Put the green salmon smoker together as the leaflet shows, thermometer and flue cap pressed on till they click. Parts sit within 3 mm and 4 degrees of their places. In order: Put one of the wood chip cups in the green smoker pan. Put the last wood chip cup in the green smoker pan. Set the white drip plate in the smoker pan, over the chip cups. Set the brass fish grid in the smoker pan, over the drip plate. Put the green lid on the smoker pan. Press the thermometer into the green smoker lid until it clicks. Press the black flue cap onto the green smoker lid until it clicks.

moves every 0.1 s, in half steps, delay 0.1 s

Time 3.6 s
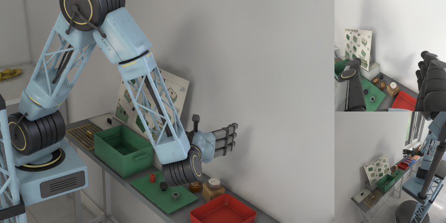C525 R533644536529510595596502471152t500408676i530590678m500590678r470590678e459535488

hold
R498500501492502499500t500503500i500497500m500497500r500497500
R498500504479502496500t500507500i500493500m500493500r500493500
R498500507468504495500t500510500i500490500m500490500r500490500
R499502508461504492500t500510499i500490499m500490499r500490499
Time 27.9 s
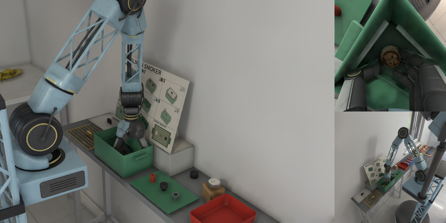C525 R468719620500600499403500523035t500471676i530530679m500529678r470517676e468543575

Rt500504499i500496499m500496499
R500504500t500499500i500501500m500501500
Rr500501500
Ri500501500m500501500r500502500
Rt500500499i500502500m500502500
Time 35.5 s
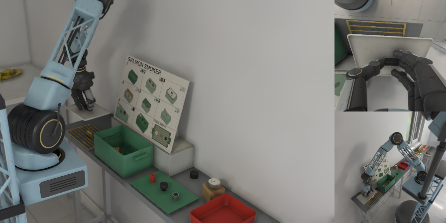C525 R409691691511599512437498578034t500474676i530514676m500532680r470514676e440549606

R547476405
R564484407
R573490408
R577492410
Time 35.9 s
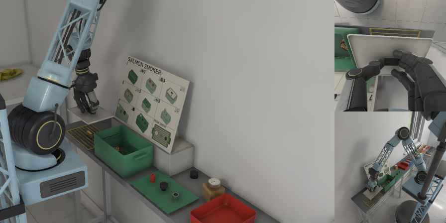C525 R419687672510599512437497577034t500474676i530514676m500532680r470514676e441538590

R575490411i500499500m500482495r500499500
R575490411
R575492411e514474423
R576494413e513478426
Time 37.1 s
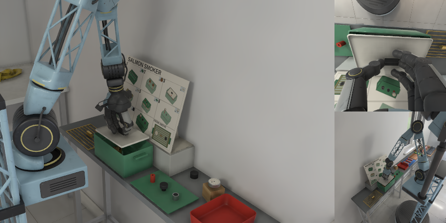C525 R458689626509599511436497577034t500474676i530513676m500531680r470513676e446525552

hold
R500498500
hold
hold
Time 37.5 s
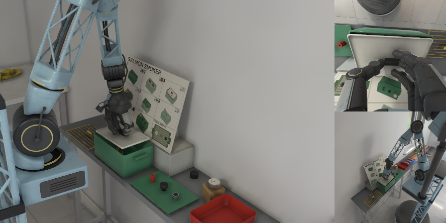C525 R458689626509599511436497577034t500474676i530513676m500531680r470513676e446525553

R503508500506500495500
R501516502514500495500
R497518500512500496500
R498514497
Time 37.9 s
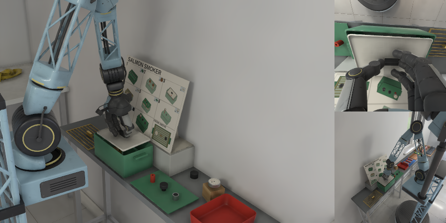C525 R459691626512598516436495577034t500474676i530513676m500531680r470513676e445525554

R498512497t500510497m500481494
R498510497
R496506498498498501500
R500506500497500502500
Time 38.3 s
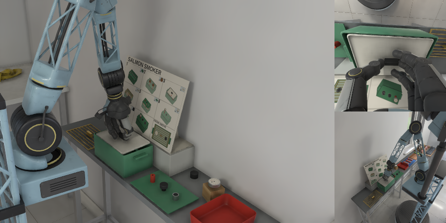C525 R458694626512598517436494577034t500473676i530513676m500531680r470513676e443525557

R503508500496500505500
R503510500496500505500
R503512500495500506500
R502516503496500505500
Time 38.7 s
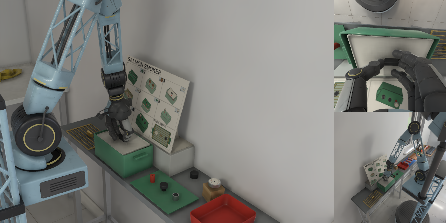C525 R458696626509599515436494577034t500473676i530513676m500531680r470513676e448527558

R501530502498500504500
R500540500
R500546500
R500546500
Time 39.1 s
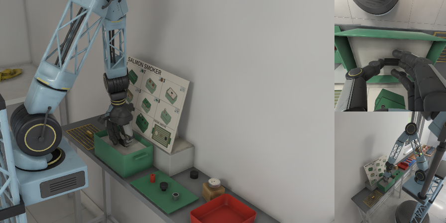C525 R459702626506599513436494577034t500473676i530513676m500531679r470513676e453530563

R500540500
R499530498
R500514500
hold
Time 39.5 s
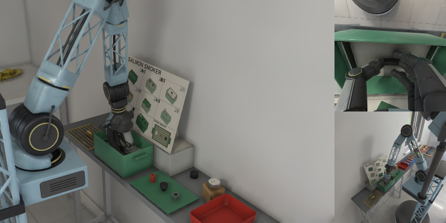C525 R459710626506599513436494577034t500473676i530513676m500531679r470513676e453534573

hold
hold
hold
R500502500t500505499m500490498
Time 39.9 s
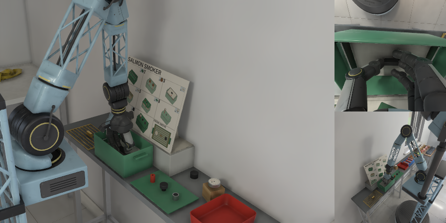C525 R459710626506599513436494577034t500473676i530513676m500531679r470513676e453534574

R500504500t500499500m500499500
Ri500501500m500501500r500501500
hold
Rt500499500i500502500m500501500r500502500
Ri500502500m500501500r500502500
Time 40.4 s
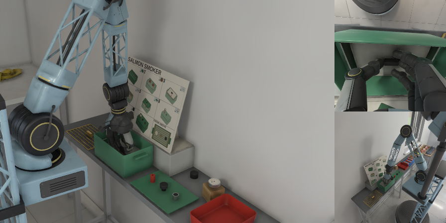C525 R459711626506599513436494577038t500472676i530514676m500533680r470514676e453534575

Rt500495499i500506500m500504499r500506500
R502492499t500491499i500514501m500506498r500514501
R500474497t500493500i500515502m500504499r500516502
R495452504t500499500i500508501m500498499r500509501
R482438516502500499500t500499500i500506501m500499500r500507501
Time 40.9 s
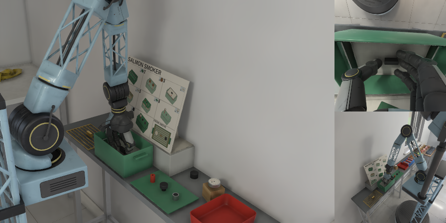C525 R459709626507599513436494577050t500465675i530526677m500538678r470526677e453534572

R467432536504500499500t500496501i500507501m500503500r500507501
R452434555507500499500i500507501m500504500e469476466
R440440570508500501500t500497500i500505500m500502500r500505500e471482485
R433452577508500501500m500499500e471490508
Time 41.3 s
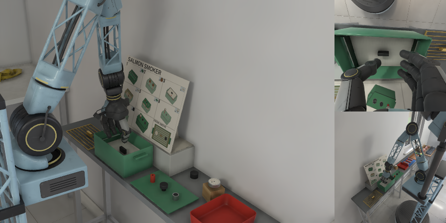C525 R453696632508598516436493577053t500462676i530534678m500539678r470534678e448528562

R427468582m500498500e477500528
R424482587m500498500e484510548
R425500586m500498500e493522566
R427520585500500503500
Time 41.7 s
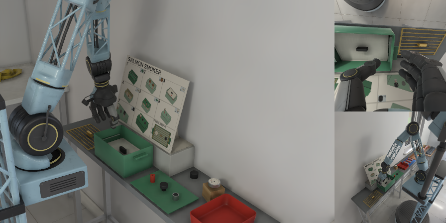C525 R439689648508598519436490576053t500461676i530536678m500538678r470537678e443528567

R431540581497500502500
R435556576494500502500
R440568572492500503500
R443576567490500503500
